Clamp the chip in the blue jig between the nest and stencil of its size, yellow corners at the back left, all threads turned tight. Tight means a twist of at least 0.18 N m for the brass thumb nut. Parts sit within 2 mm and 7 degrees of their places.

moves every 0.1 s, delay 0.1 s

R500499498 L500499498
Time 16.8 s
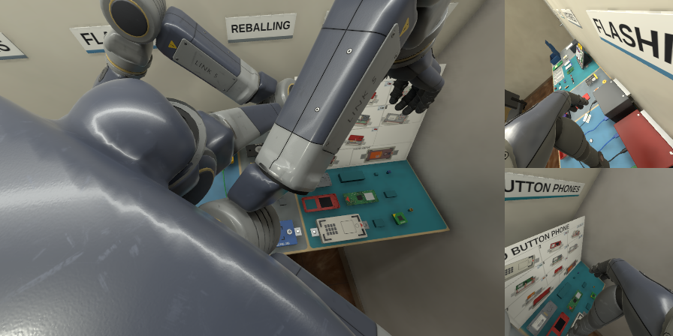C562 R555559317500600500595500531096t515488623i521606624m504606625r487607622l472604602e494558261 L432578332501600502600499509096t515512623i521394624m504394625r487393622l472396602e517575335 E545562

Rm500498500
Ri498500500m500481499r500489501l500498501
Ri496500500m500456485r500458494l502476507
Ri495500500m502446462r502437467l506446496
Rm502461457r503451448l507440468
Ri498500500m502484471l505464455
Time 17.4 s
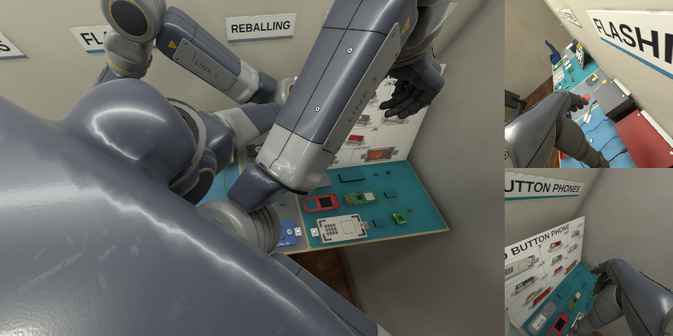C562 R555559317500600500595500531073t515488623i516604624m506547590r489542589l477548596e494558261 L432578332501600502600499509096t515512623i521394624m504394625r487393622l472396602e517575335 E545562

Rl501491466
Rm500499494l500501485
Rt500501500i500499500m500500495r500501495l500501494
R506501502503500497500t500509501i500491501
R516502507506500493500t500514501i500488501
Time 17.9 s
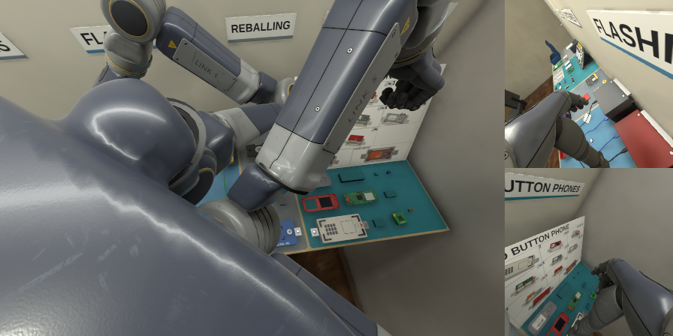C562 R556560317501600502595498531066t515491624i515601625m506543574r490540567l479539560e494559261 L432578332501600502600499509096t515512623i521394624m504394625r487393622l472396602e517575335 E545562

R527503513510500489500t500514499i500485495
R538505518514500484500t500512493i500486489e511532502
R545507522517500481500t500513485i500487484e515539501
R548508525519500479500t501510485i501491488e520543500
R548508525519500479500t500504491i500497494
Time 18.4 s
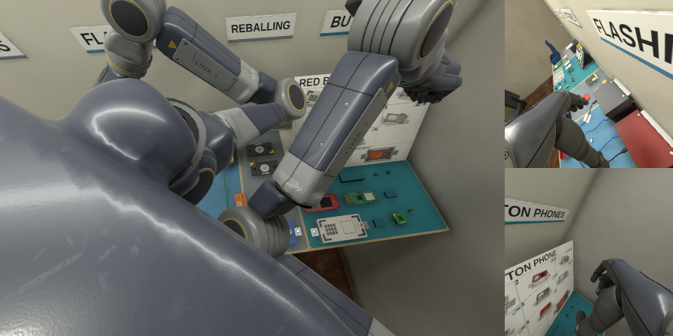C562 R578563330531591527589462525031t516514611i516577609m506543574r490540566l479539560e501576262 L432578332501600502600499509096t515512623i521394624m504394625r487393622l472396602e517575335 E545562

R547508523518500480500t500500498i500501500
R540507519516500483500t500507498i501495499m500500499r500500498l500500499
R530505515512500487500t500503498i500498499m501500500r500501500l501500500
R517503509508500492500t501506498i501495498m500500499r500500499l500500499
R506501502t500499499i500501500m500500501r500500501l500500501
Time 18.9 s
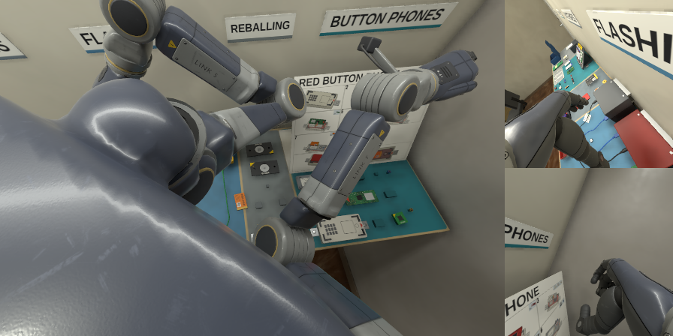C562 R598565340554570547575435513024t516519606i517574607m507544574r490540566l479539559e514593260 L432578332501600502600499509096t515512623i521394624m504394625r487393622l472396602e516575335 E545562

R501500499501500499500t500499500i500502501
R500499498
hold
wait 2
R500499497
hold
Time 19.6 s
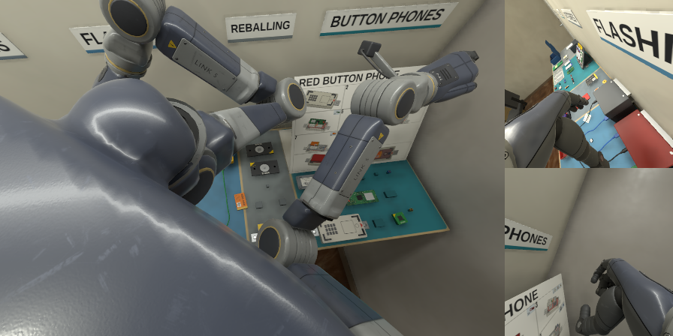C562 R598565340554569547574434512026t516519606i517576608m506544575r490540566l479539560e515594260 L432578332501600502600499509096t515512623i521394624m504394625r487393622l472396602e516575335 E545562

hold
R500499498
hold
R501497498501500500500
R503493497502501500500
R505489497504501501500e508500504
R506486497505501501500e514502505
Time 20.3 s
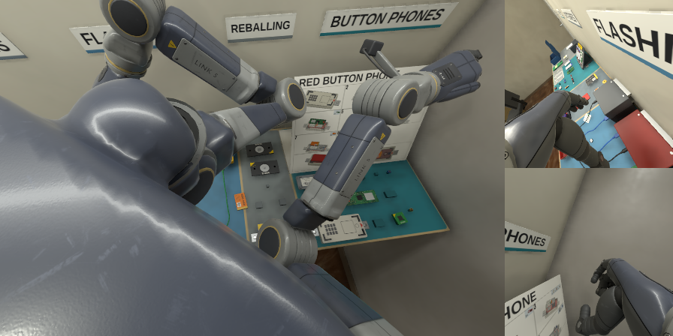C562 R599563340555569548574434510026t516519606i517576608m506544575r490540566l479539560e516594261 L432578332501600502600499509096t515512623i521394624m504394625r487393622l472396602e516575335 E545562

R507483496506501501500e517503506
R507481495507501501500e519503506
R507479495507501501500e523503506
R506479495507501501500e527504506
R505480495507500501500e529505505
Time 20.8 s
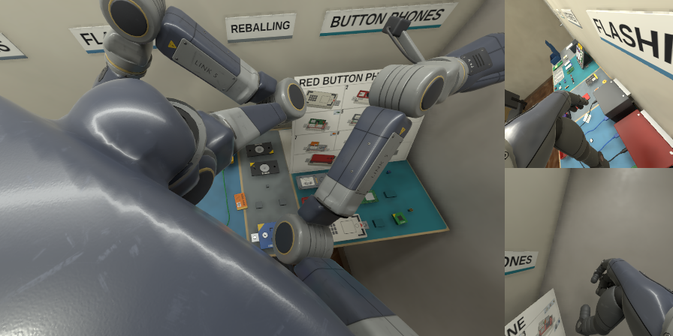C562 R603553338554563555576435501026t516519606i517576608m506544575r490540566l479539560e528596264 L432578332501600502600499509096t515512623i521394624m504394625r487393622l472396602e516575335 E545562

R504481496507499501500e532504504
R502484496506498501500e534504502
R500488497504497501500e536504500
R498493498502497501500e538504498
R497500499500497501500e538504495
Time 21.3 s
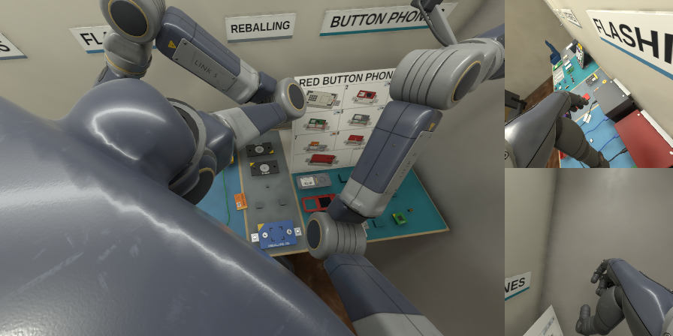C562 R604545338552558563577436496026t516519606i517576608m506544575r490540566l479539560e547598264 L432578332501600502600499509096t515512623i521394624m504394625r487393622l472396602e516575335 E545562

R496507499499496502500e538504492
R495514498496496502500e538504490
R495522497494497502500e537503488
R496529497492497503500e535503485
R497534495490497503500e533502483
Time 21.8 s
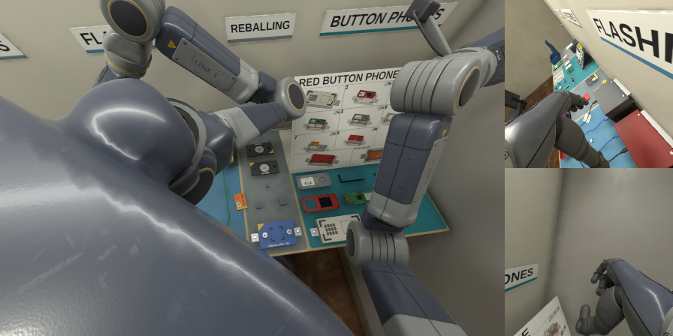C562 R601553337546564561579439505026t516519606i517576608m506544575r490540566l479539560e567600258 L432578332501600502600499509096t515512623i521394624m504394625r487393622l472396602e516575335 E545562

R498539491488498504500e532501482
R499543488487499504500e529501481
R500545486486500504500e526501481
R501546483486501505500e523500481
R502544480486502505500e520500481
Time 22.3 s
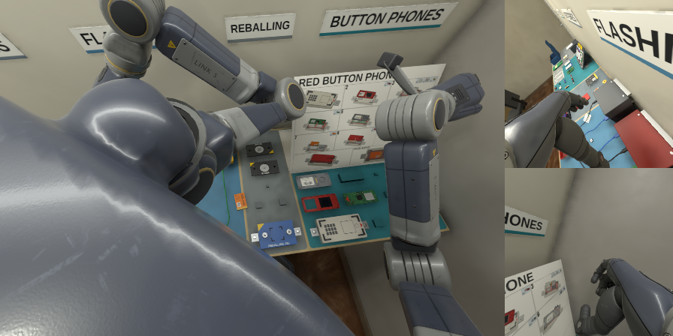C562 R600577332540580545583448520026t516519606i517576608m506544575r490540566l479539560e582601247 L432578332501600502600499509096t515512623i521394624m504394625r487393622l472396602e516575335 E545562

R502541479486502504500e517500482
R502538478487502504500e515500484
R502534479489502504500e513500485
R502528481490502504500e510500488
R501523483492502503500e507500490
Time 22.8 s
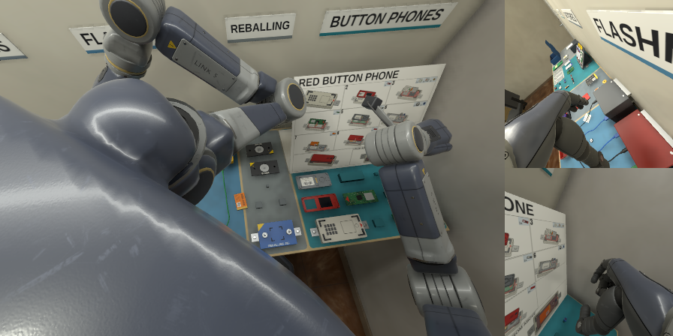C562 R601600320534591523588460527026t516519606i517576608m506544575r490540566l479539560e589602238 L432578332501600502600499509096t515512623i521394624m504394625r487393622l472396602e516575335 E545562

R500517486494501502500e506500492
R500510490496501502500e504499496
R501504494497501501500
R500501498
hold
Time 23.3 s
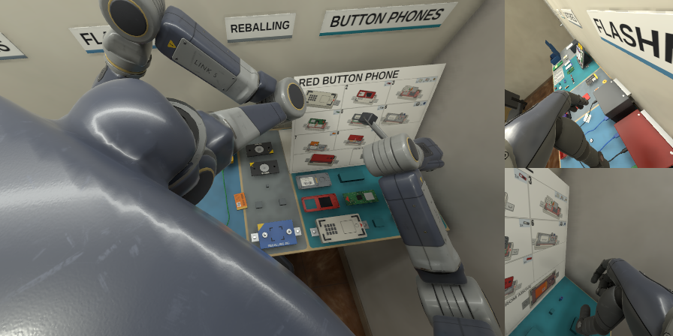C562 R602606314532594514589466529026t516519606i517576608m506544575r490540566l479539560e591602235 L432578332501600502600499509096t515512623i521394624m504394625r487393622l472396602e516575335 E545562

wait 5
R499499499
hold
hold
hold
E488498
R500500499 E463494
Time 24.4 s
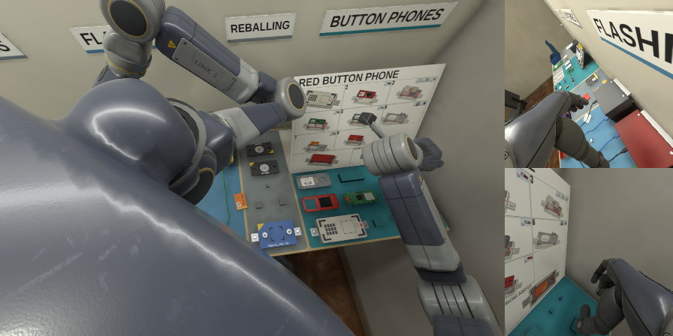C562 R601606315532594514589466529026t516519606i517576608m506544575r490540566l479539560e591602236 L432578332501600502600499509096t515512623i521394624m504394625r487393622l472396602e516575335 E545562

E430489
E398484
E373480
E360478
R500499499 E359478
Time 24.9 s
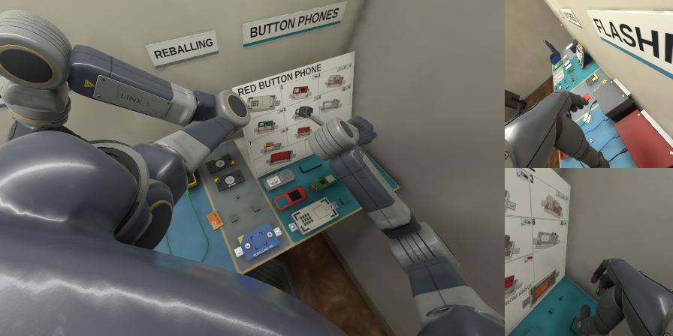C558 R554608351522594527566466566026t516519606i517576608m506544575r490540566l479539560e581603276 L395579289500600502585499553096t515512623i521394624m504394625r487393622l472396602e468576331 E518557

E370480
E393483
E426488
hold
hold
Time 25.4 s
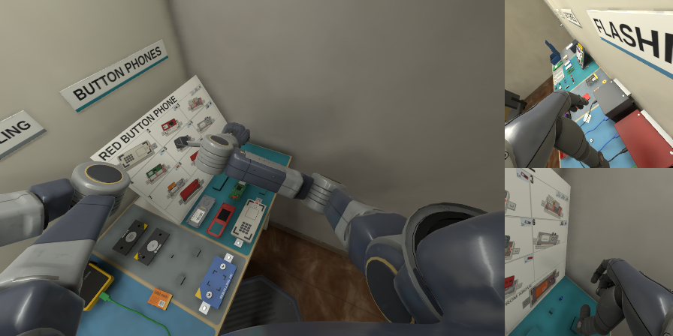C552 R476609360503594534516466592026t516519606i517576608m506544575r490540566l479539560e541604314 L382581218498600502539499592096t515512623i521394624m504394625r487393622l472396602e418578294 E483552

hold
hold
hold
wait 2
R511505498501495501500
R521510496501490501500
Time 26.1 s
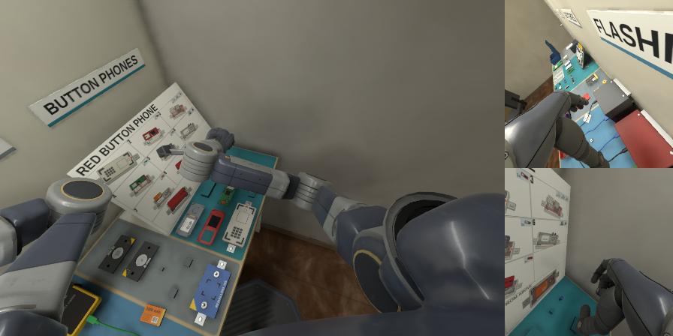C552 R472610359501594535512465593026t516519606i517576608m506544575r490540566l479539560e542606314 L382581214498600502536499593096t515512623i521394624m504394625r487393622l472396602e416578291 E481552

R527510494501482500500
R529508493502475499500e557518470
R528507494502470496500e559511468
R525507494502468493500e556502471
R523507495501468491500e553490480
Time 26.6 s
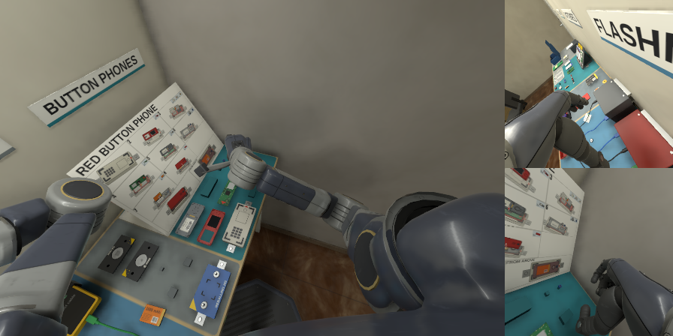C552 R486615356490593535470464588026t516519606i517576608m506544575r490540566l479539560e570613298 L382581214498600502536499593096t515512623i521394624m504394625r487393622l472396602e416578291 E481552

R522506496499468489500
R521507497497467488500
R520510498495467488500
R519512499492469488500 L500500499
R517514499488471488500
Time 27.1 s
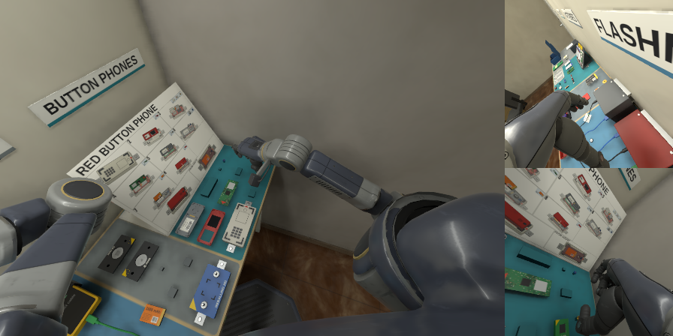C552 R497620353491597524418479553026t516519606i517576608m506544575r490540566l479539560e593595300 L382581214498600502536499593096t515512623i521394624m504394625r487393622l472396602e416578291 E481552

R514519500486474490500
R510524501486478493500
R505523500490486496500
R502517499496494499500
R501509498
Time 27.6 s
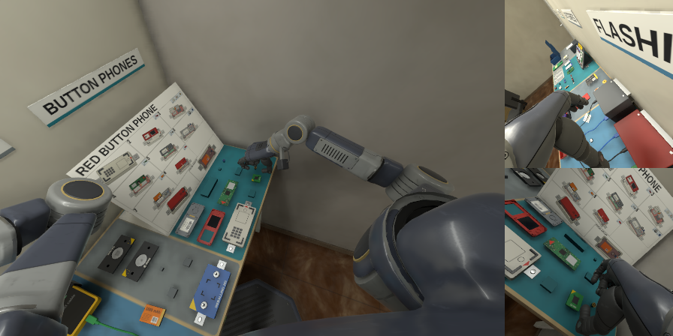C552 R503632352500600501402500521026t516519606i517576608m506544575r490540566l479539560e593588306 L382581214498600502536499593096t515512623i521394624m504394625r487393622l472396602e416578291 E481552

hold
hold
hold
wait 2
R500499498
R499499498
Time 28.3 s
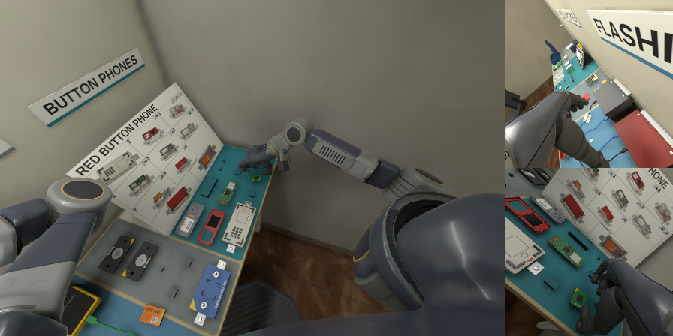C552 R503633352499600501402499520026t516519606i517576608m506544575r490540566l479539560e593589306 L382581214498600502536499593096t515512623i521394624m504394625r487393622l472396602e416578291 E481552

hold
hold
hold
R502506499
R503512500499500499500
R502515500e498503499
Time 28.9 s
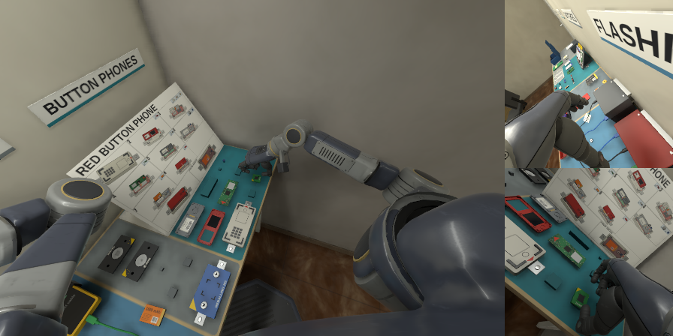C552 R503636352500600500402500520026t516519606i517576608m506544575r490540566l479539560e592590305 L382581214498600502536499593096t515512623i521394624m504394625r487393622l472396602e416578291 E481552

R501515499e499503498
R501511499
R500508499
hold
hold
